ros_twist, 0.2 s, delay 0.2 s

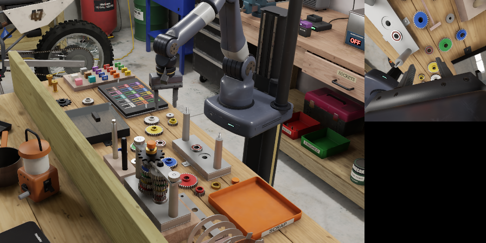R 499 50 180, -1 0 -100, 90 -43 -1, 56. Base. Camera 1472 1212 959, -59 -65 -49, -75 66 3

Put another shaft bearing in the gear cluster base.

twist: {linear: {x: 0.008, y: -0.018, z: -0.220}, angular: {x: 0.00, y: 0.00, z: 0.00}}
gripper: {position: 0.056}
cmd_vel: {linear: {x: 0.000, y: 0.000}, angular: {z: 0.00}}
